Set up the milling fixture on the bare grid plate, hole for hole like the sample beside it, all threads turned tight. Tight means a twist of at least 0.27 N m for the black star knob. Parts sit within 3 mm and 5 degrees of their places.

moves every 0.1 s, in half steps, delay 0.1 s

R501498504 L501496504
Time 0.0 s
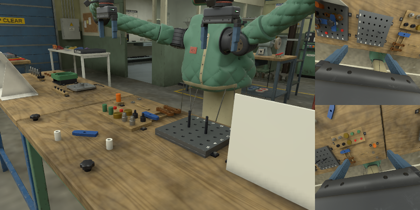C518 R440508528500600500436500577110e410477649 L548514448500600500436500577110e672444473

B502496500
B507485500
B513470500
B518458500
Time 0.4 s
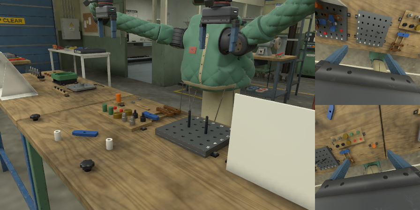C518 R436507530499600501436499577110e404477652 L543514451499600501436499577110e665444476

B521449500
B523447500
B522448500
B518456500
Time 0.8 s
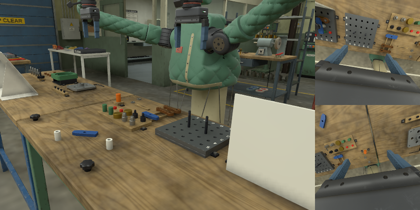C518 R412508542501600500436500577110e384477662 L520514463501600500436501577110e646444486

B513468499
B508483499
hold
R507496496
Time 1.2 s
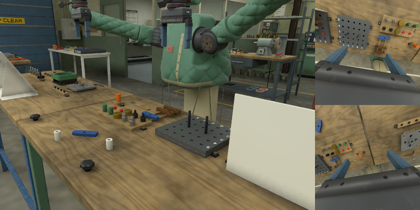C518 R406508546500600500436500577110e376477666 L513514466500600500436500577110e639445490

hold
hold
hold
hold
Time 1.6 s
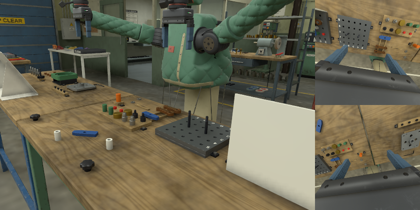C518 R406508545500600500436500577110e376477666 L514514466500600500436500577110e637444490

hold
hold
hold
hold
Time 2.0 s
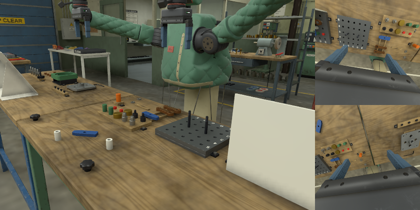C518 R406508545500600500436500577110e376477666 L514514466500600500436500577110e638444490

R492498514 L490506512500500500460
R480498526 L475518522498500499460
R464498546 L454536537498498499460
R453498564 L439550549500498500460
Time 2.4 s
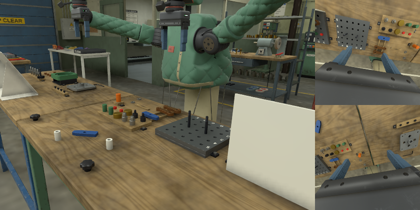C518 R403508549500600500436500577110e375478671 L509518469500600500436500577068e632441490

R443498578 L428564559500498500461
R437498584e494516575 L425568562
R437496584e496514574 L425568562
R442494582e499514572 L425568560501498502500
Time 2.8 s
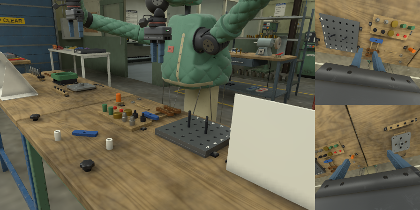C518 R390508565500600500436500577110e373481687 L494532480501600500435501576029e614435487

R449496573 L423570560e372492481
R457498559 L423570560499498502500e380522469
R470498541 L423570562499498502500e383548457
R480498526 L423572560e383556459
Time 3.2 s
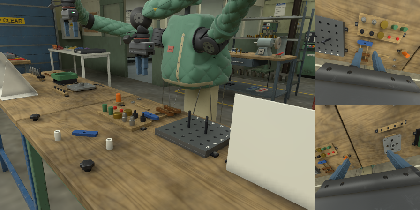C518 R380508577500600500436500577110e373483700 L477547492501600499434501575029e591437481

R493498511 L426572556501498502500e381544473
L429578555e383558474
L434584552499498502500e384562478
L444588545e389554488
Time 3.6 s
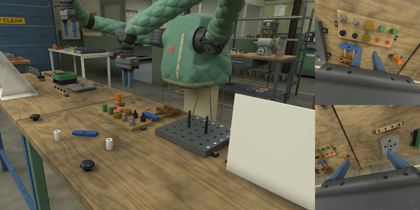C518 R378508578500600500436500577110e373483701 L462563502501600500433501574029e570446476

L459588534
L473580522
L489560509
L496540505
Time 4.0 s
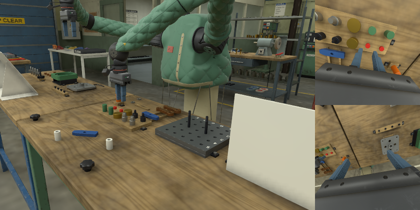C518 R378508578500600500436500577110e373483701 L455580508501600500433501574029e554453475

L502516499
hold
hold
hold
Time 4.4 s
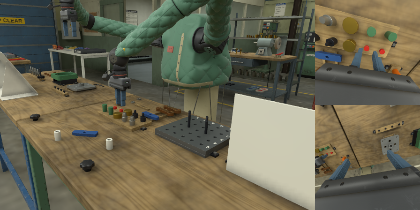C518 R378508578500600500436500577110e373483701 L455582508500600500433500574029e553454475

hold
hold
R504496501 L504496501
R506494502
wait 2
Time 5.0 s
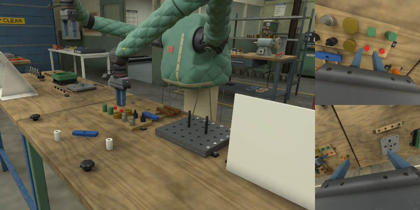C518 R379507579500600500436500577110e373483701 L455582508500600500433500574029e554453475

hold
L502512499
L503528497
L503536497
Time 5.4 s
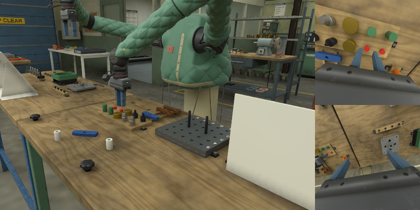C518 R379507579500600500436500577110e373483701 L455585507500600500433500574029e553455475

L503530497500498500495
L502518499
L502506499
hold
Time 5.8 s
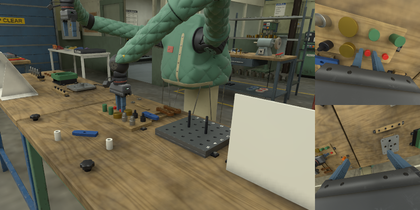C518 R379507578500600500436500577110e373483701 L455590507500600500432500573024e551457474

hold
L502496501500500500475
L502498501
hold
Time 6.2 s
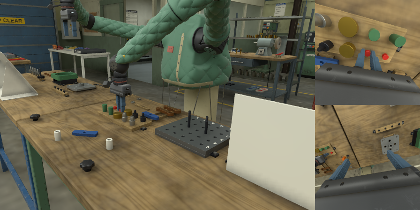C518 R379507579500600500436500577110e373483701 L455590507500600500432500573016e550457474

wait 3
L504482501
L506466500
L516444494
L533434484
